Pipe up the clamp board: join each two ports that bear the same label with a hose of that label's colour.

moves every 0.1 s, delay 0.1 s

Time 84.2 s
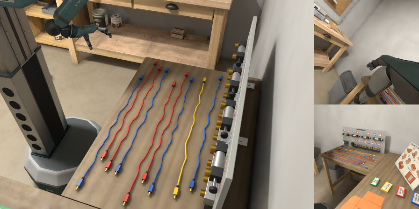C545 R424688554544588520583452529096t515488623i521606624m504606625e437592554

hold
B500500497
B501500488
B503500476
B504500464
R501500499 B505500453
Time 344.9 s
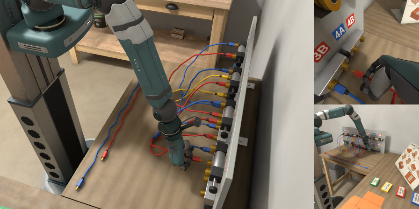C545 R525701385554577533472554421000t518537606i519553608m507545562e465571422

Rt502517490i504484489m500500499
Rt502513493i503487492
Rt501512493i502488493
Rm500500501
hold
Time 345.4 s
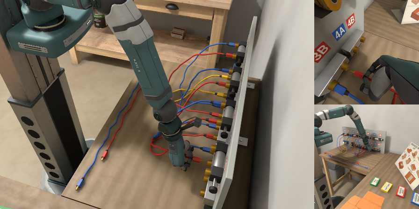C545 R525701385554577533472554420000t518536606i519553608m507545561e465571422

hold
R502498498
R504496495
R504497496
R502500498
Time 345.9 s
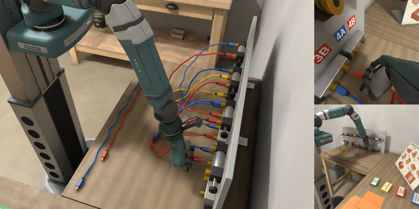C545 R526700384554577533472554420000t518536606i520553608m507545562e465571422

hold
R501500499
R502499499
R504499499
R505500498
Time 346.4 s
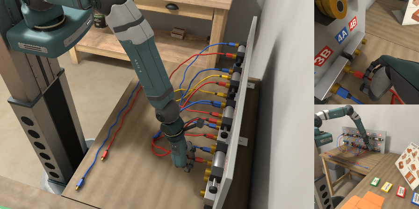C545 R526700384554577533472554420000t518536606i520553608m507545562e465572422

R505500498
R505499498t502515492i501485491
Rt503517490i502483488
Rt504519488i503481486
Rt505522486i504480484
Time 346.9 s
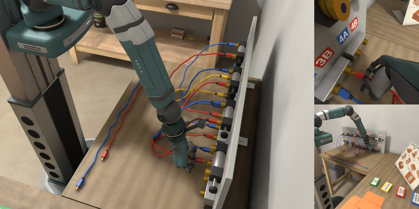C545 R527700383554577533472554421000t516537606i520553608m507545562e465573422

Rt505523484i505478482
Rt505524483i505477481
R503500498
R500500499
R496500501
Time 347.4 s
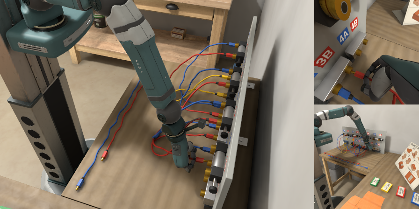C545 R527700383554577533472554420000t516537606i519553608m507545562e465573422

R496502501500501500500
R497503499t505523485i505478483
Rt504519488i504481486m500500499
Rt503515492i503485490m500501498
Rt503512494i503488493m500500499
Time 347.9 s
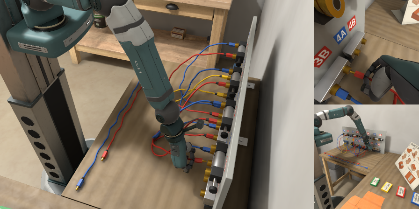C545 R526701383555577533472554421000t516537606i519553608m507545562e465573421

hold
Ri503488492m500499501
hold
hold
R499502500
hold
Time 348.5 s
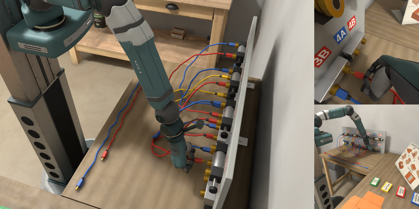C545 R526701383555577533472554421000t516537606i519553609m507545562e465573421

R500502499
R502501499
R503500499
R503500499
R504500498
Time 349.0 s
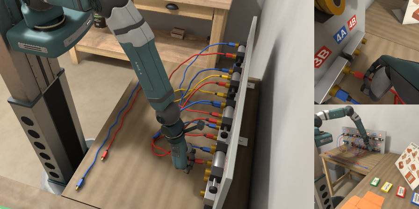C545 R527701383555577533472554421000t516537606i519553609m507545562e465574421

R506500498
hold
R502499499t503514493i503486491m500500501
Rt504516491i504484489
Rt504519489i504482487
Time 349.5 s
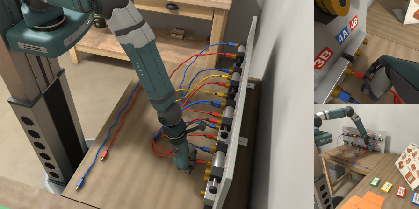C545 R528702382555577533472554421000t516537606i519553609m507545562e465575421

Rt505521487i505480485
Rt505523485i505479483
R502499499t506524483i506477481
R506496500
R510493500500500500500t505524483
R513493498
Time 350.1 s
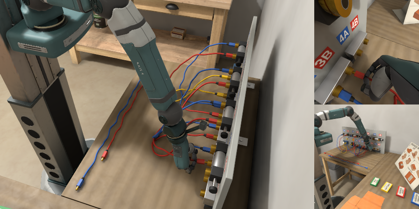C545 R529701383555577533472554421000t516537606i519553608m507545563e465574422

R513495497
R514495496
R515495496
R515496496499499499500
hold
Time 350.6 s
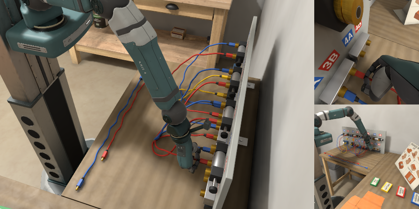C545 R531700383554577534471555422000t515538606i519554608m507545563e466575422

hold
R508496497
R505497498
R501499499
R499500500
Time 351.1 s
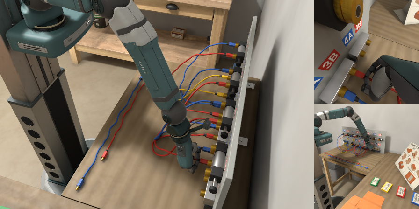C545 R531700383555577533471555421000t515538606i519554609m507545563e466575422

R499500500
hold
hold
Rt505521486i505479484m500500501
R499499501t503511494i502491492m500499505
Rt502497500i499507498m499499509
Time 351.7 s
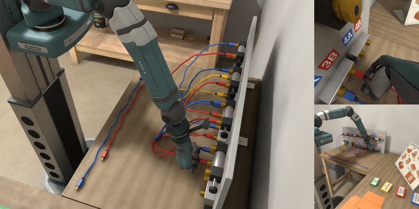C545 R531700383555577533472554421000t516537606i519554609m507545563e466574422

R498498500500500500500t501491501i498512499m499501508
R495490495500501500500t500489501i496513499m500500506
R492482490499500500500i498508500m500500502
R490482491496494500500t500497500i499502500m500500501
R489485494494488501500m500499502
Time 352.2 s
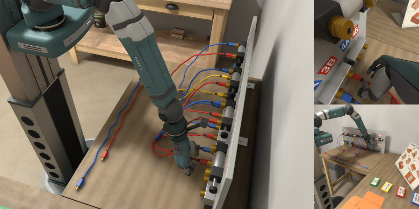C545 R528695380555577533472553420014t517527607i517567607m506544573e464571421

R488489498492485502500
R485492500492484502500t500501500
R478494503491483502500
R472495507490483502500
R469496509490484503500
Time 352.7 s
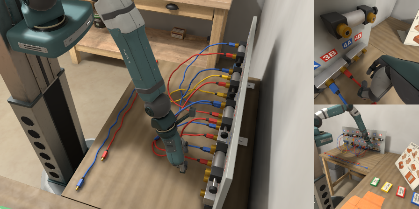C545 R518690380542584534496539408012t517528607i517566607m506543575e460562420

R467496510490484503500
R466496511490484504500
R465496511490484504500
R465497511490485505500
R466497511490485505500
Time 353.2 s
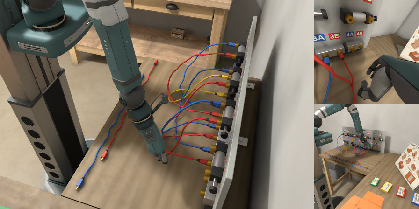C545 R499688385527592527523521405012t517528607i517566607m506543575e454553420

R466497511489485505500
R465497511489486505500
R465496511489486506500
R465497512489486507500
R465497512489486507500
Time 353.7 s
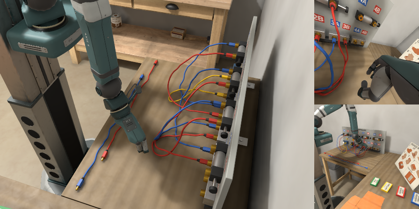C545 R480687391512598513547506412012t517528607i517566607m506543575e448547419

R465497511489487507500
R466498511489487507500
R467499511488487508500
R470501510488487508500
R475504509489487509500
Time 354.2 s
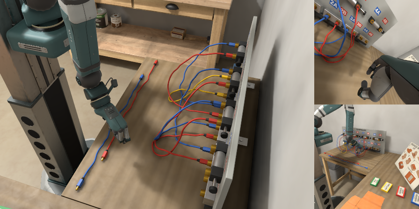C545 R461686396497600492567496426012t517528607i517566607m506543575e443546416

R480506507489487509500
R483508507489487508500
R487510506489487508500
R490512505489487509500
R492513504490487509500
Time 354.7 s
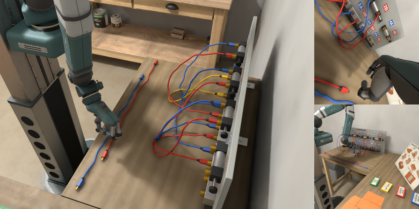C545 R451689399487594469584494446012t517528607i517566607m506543575e444553411

R493513504490487508500
R494515505489487508500
R494519504490488508500
R496523503494493505500
R499525501
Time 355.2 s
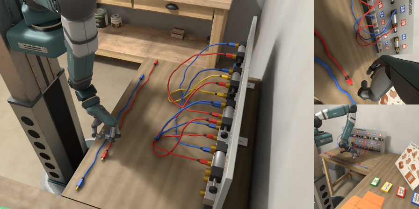C545 R448698401483584449595500467012t517528607i517566607m506543575e448568407

R500517501
R500506501500500500500
R500500500
hold
hold
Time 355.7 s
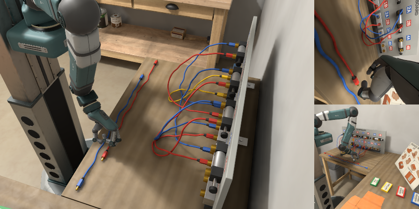C545 R447703401483584448595500468012t517528607i517566607m506543575e449576405

hold
R500508500501498503500
R500516500501496505500
R500520500502496506500
R501520499502497505500
R501518499
